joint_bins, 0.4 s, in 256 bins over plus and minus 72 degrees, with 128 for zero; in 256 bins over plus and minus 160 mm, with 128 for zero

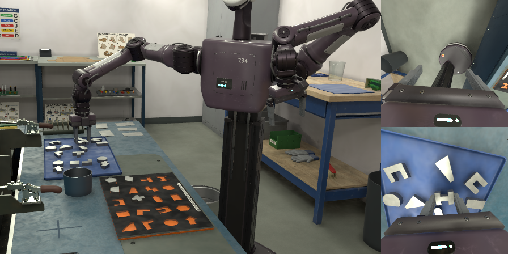R joints 80 116 -109 83 -63 7 3, 148 -680 31, 0 0 -100, -82 58 0, 46. L joints 166 46 -142 140 -73 51 -154, 267 234 281, -25 8 -96, 64 -73 -23, 110. Torso joints 678. Base. Camera 1763 435 621, -91 -34 -26, -36 93 4

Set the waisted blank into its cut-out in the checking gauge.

128 133 140 154 117 119 128 83 128 128 128 128 128 128 128 255 127 128 128 128
